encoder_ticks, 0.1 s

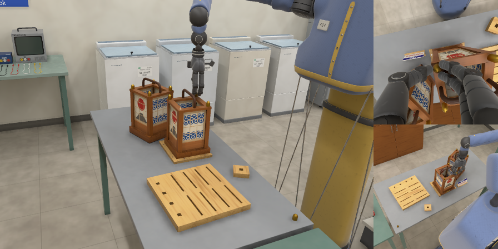R joints 109 63 -125 125 -70 -4 78, 580 -394 1086, 1 0 -100, 33 94 1, 12, tips 0 -18 176, 15 17 177, -15 16 177. Torso joints 916. Base. Camera 1362 958 1620, -43 -80 -42, -89 46 4
3288,2760,624,3469,1253,2005,2938,12,0,-18,176,15,17,177,-15,16,177,916,0,0,2048

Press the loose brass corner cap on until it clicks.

3289,2761,624,3471,1251,2006,2938,15,0,-20,176,15,17,178,-15,18,178,916,0,0,2048
